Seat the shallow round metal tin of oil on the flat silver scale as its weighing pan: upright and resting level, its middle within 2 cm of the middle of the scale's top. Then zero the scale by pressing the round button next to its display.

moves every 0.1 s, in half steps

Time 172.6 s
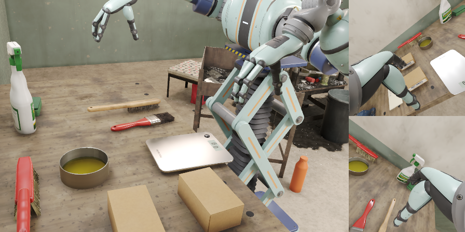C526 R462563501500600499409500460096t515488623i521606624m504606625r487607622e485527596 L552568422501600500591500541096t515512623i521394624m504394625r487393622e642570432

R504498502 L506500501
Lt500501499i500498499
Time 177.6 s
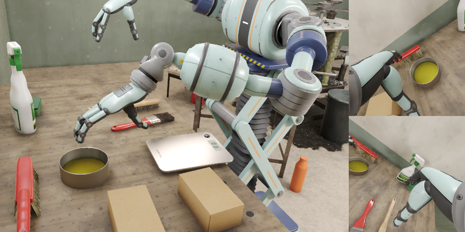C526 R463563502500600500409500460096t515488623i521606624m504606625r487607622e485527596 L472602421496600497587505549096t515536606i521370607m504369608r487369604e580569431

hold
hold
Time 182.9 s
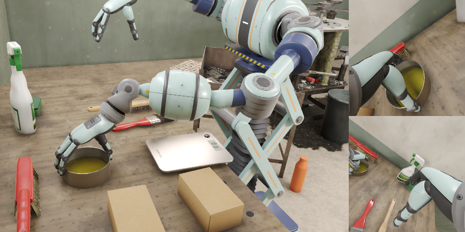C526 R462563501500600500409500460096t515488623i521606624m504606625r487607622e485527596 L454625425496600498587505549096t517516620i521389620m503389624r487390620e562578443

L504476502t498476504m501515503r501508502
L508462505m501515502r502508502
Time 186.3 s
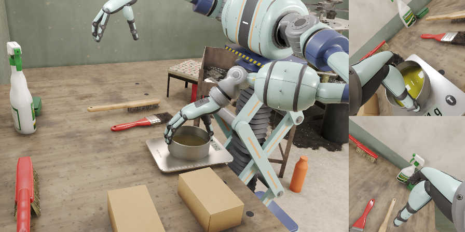C526 R462563501500600500409500460096t515488623i521606624m504606625r487607622e485527596 L521620456495600499599505516096t515515621i522389620m504389624r487390620e624566426

L504498502t496481503i497512504
hold
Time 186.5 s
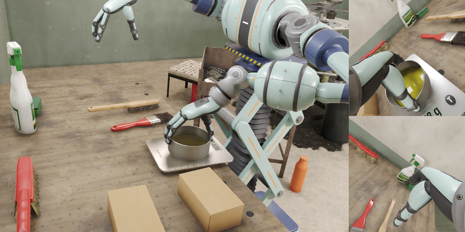C526 R462563502500600499409500460096t515488623i521606624m504606625r487607622e485527596 L521620456495600499599505516096t515515621i521389620m504389624r487390620e624566426

hold
hold
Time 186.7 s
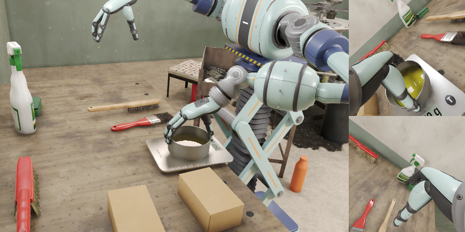C526 R462563501500600500409500460096t515488623i521606624m504606625r487607622e485527596 L521620456495600499599505516096t515515621i521388620m504389624r487390620e624566426

L503498501
hold
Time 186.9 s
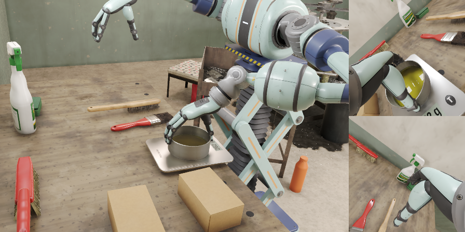C526 R462563501500600500409500460096t515488623i521606624m504606625r487607622e485527596 L521620456495600499599505516096t515515621i521388620m504389624r487390620e624566426

R504498502 Lt496486503i498510503m501513502r502509502
L503500501t499495501i499504501m500505501r501504501
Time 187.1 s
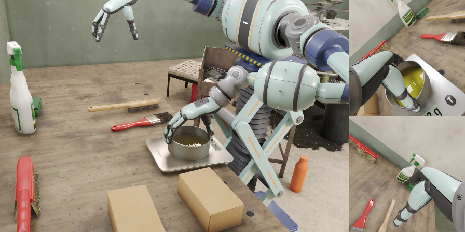C526 R462563502500600500409500460096t515488623i521606624m504606625r487607622e485527596 L521620456495600499599505516096t515516621i521388620m504389624r487390620e624566426

L503502501t500500499i500499500m500499500r500499500
L503500501t500500499i500499500
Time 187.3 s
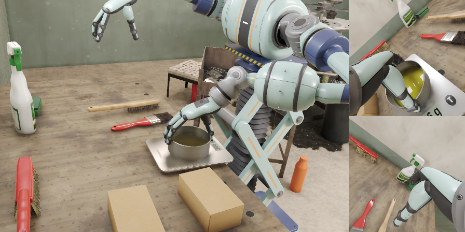C526 R462563502500600500409500460096t515488623i521606624m504606625r487607622e485527596 L521621456495600499599505516096t516516620i521386619m504387624r487389620e624566426

R504500502 L503498501t500501499i500500499m500499499r500499499
R514504500500496500500 L503496501i500500499
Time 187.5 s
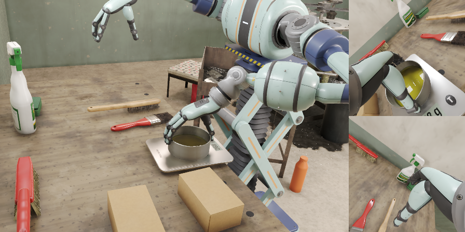C526 R462563502500600500409500459096t515488623i521606624m504606625r487607622e485527596 L521620456495600499599505516096t516517620i521387619m504387623r487388619e624566426

R529510498500492500500 L503494501t499503499i500498498m500498498r501497498
R553520495500488500500 L503492501t499507497i500492495m500493495r501492495
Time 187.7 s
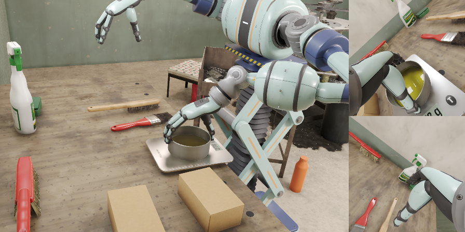C526 R466564501500600500410500456096t515488623i521606624m504606625r487607622e484528596 L521620456495600499599505516096t515519619i522385617m504385622r487386618e624566426

R573528492500486500500 L504488502t502512493i500488492m500491492r501490493
R590536489502484499500 L504478502t500512492i500488491m500492492r500490492
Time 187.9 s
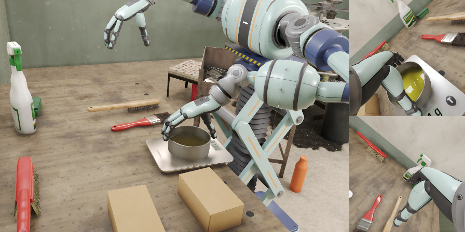C526 R474568500500600500413500451096t515488623i521606624m504606625r487607622e484529596 L521619456495600499599505516096t517528615i522377612m504379616r488379613e625565426

R599540485502482499500 L504464500t498510491i500492494m500491492r500490491
R604542484502482499500 L507442489t499506494m500491493
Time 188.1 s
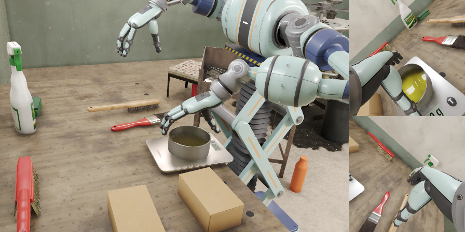C526 R484572499500600500416500446096t515488623i521606624m504606625r487607622e484530594 L521615456495600499599505516096t515534609i522372608m504374611r487373608e625564426

R603542487502480499500 L511420476t500504496r500494495
R603542487501480497500 L522414456t500502498
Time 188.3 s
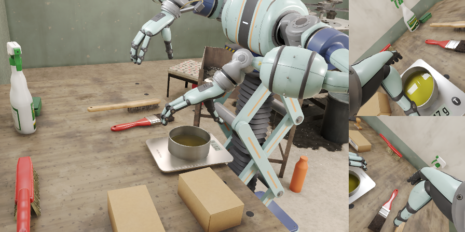C526 R494577497500600501420501440096t515488623i521606624m504606625r487607622e485531591 L522606453495600499599505516096t515536607i522371608m504369608r487370605e627561426

R601544488501480497500 L530422439
R600548487502480499500 L531436433
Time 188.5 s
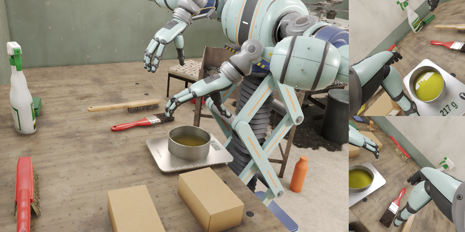C526 R505582496501600501424502434096t515488623i521606624m504606625r487607622e486533587 L525598446495600499599505516096t515536607i522371608m504369608r487369604e632557427

R599550485502480499500 L528448440
R596554487502480499500 L523464457
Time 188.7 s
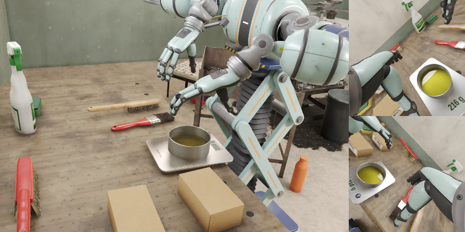C526 R515587494501600502429502429096t515488623i521606624m504606625r487607622e487535582 L528593440495600499599505516096t515536607i522371608m504369608r487369604e636553428

R592558489501480497500 L513476473
R590564489501482497500 L507488489
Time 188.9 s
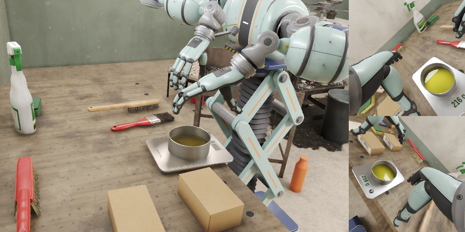C526 R524593493502600502435503424096t515488623i521606624m504606625r487607622e489538577 L529592438495600499599505516096t515536607i522371608m504369608r487369604e638552429

R585568489500484500500e512554459 L505496497
R576574490500484500500e513584461
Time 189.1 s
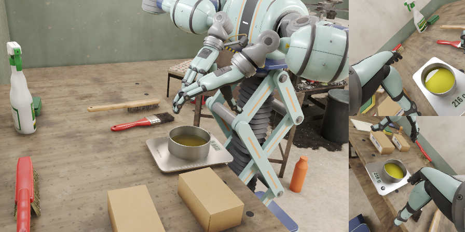C526 R532601492501600502439503421096t515488623i521606624m504606625r487607622e491542572 L529591438495600499599505516096t515536607i522371608m504369608r487369604e639552429

R566578492502486499500e511604472 Le473514491
R549574495502490499500e511610484
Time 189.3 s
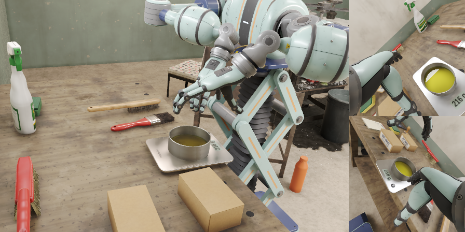C526 R539609491502600503443504418096t515488623i521606624m504606625r487607622e493552568 L529592438495600499599505516096t515536607i522371608m504369608r487369604e639551429

R534564498e510604496
R521546499e504578507
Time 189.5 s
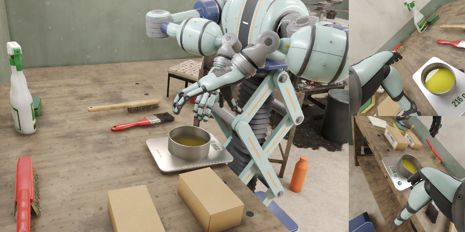C526 R541615491502600503444504417096t515488623i521606624m504606625r487607622e494562566 L529592438495600499599505516096t515536607i522371608m504369608r487369604e639552429

R513530501e499540510
R508516502
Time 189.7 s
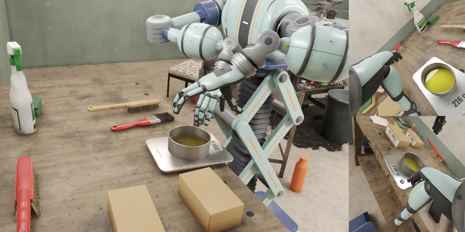C526 R542618491502600503444504417096t515488623i521606624m504606625r487607622e495567566 L529591438495600499599505516096t515536607i522371608m504369608r487369604e639552429

hold
hold
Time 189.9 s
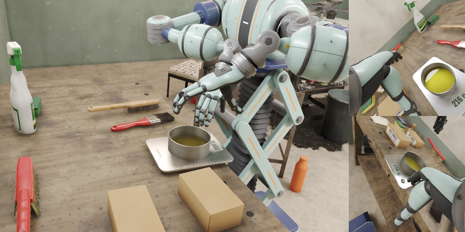C526 R542618491502600503444504417096t515488623i521606624m504606625r487607622e496567566 L529592438495600499599505516096t515536607i522371608m504369608r487369604e639552429

hold
hold
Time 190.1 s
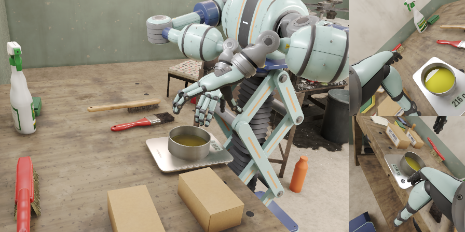C526 R542618491502600503444504417096t515488623i521606624m504606625r487607622e496567566 L529592438495600499599505516096t515536607i522371608m504369608r487369604e639552429

hold
R504496502
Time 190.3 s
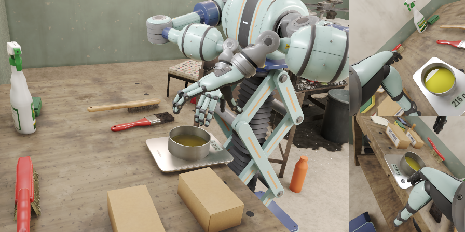C526 R542618491502600503444504417096t515488623i521606624m504606625r487607622e496567566 L529592438495600499599505516096t515536607i522371608m504369608r487369604e639552429

hold
hold
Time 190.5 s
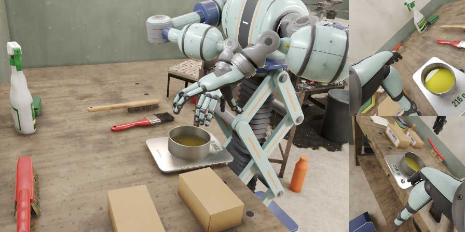C526 R542618491502600503444504417096t515488623i521606624m504606625r487607622e496567566 L529592438495600499599505516096t515536607i522371608m504369608r487369604e639552429

hold
Rt504502501i500502499
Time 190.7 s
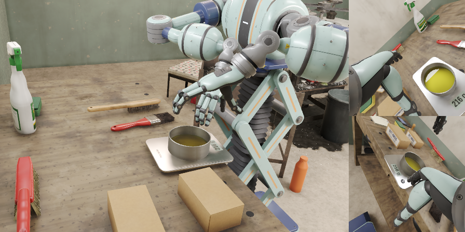C526 R542618491502600503444504417096t515488623i521606624m504606625r487607622e496567566 L529592438495600499599505516096t515536607i522371608m504369608r487369604e639552429

Rt531521502i501510496m500507499r500502499
Rt555551491i503526485m500518496r499512496
